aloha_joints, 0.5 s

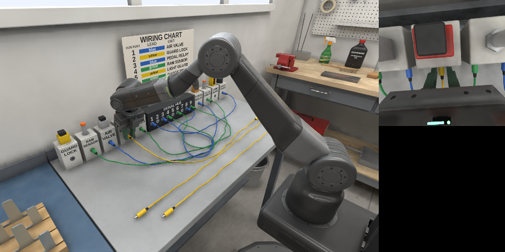R joints -27 57 54 -8 57 30, 732 240 48, 25 1 -97, 0 -100 0, 21. Torso joints 420. Base. Camera 16 627 556, 59 -63 -51, -72 -69 1
[-0.468, 0.989, 0.935, -0.131, 0.988, 0.525, 0.19, 0.420, 0.000, 0.000, 0.000]

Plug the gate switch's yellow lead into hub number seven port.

[-0.467, 0.844, 1.043, -0.154, 1.029, 0.592, 0.19, 0.420, 0.000, 0.000, 0.000]
